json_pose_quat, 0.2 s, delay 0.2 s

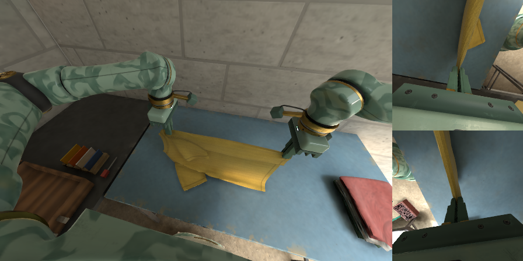R 412 -197 1047, 0 0 -100, 100 -1 0, 3. L 413 188 1046, 0 0 -100, -100 -1 0, 4. Base. Camera 129 19 1410, 64 16 -76, 24 -97 0
{"right": {"position": [0.412, -0.197, 1.047], "rotation": [0.002, -0.709, -0.705, 0.001], "gripper": 0.003}, "left": {"position": [0.413, 0.188, 1.046], "rotation": [0.002, 0.709, -0.705, 0.001], "gripper": 0.004}, "base": [0.000, 0.000, 0.000]}

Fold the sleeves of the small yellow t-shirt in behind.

{"right": {"position": [0.434, -0.196, 1.025], "rotation": [0.000, -0.709, -0.705, -0.001], "gripper": 0.002}, "left": {"position": [0.435, 0.188, 1.024], "rotation": [0.000, 0.709, -0.705, 0.003], "gripper": 0.001}}
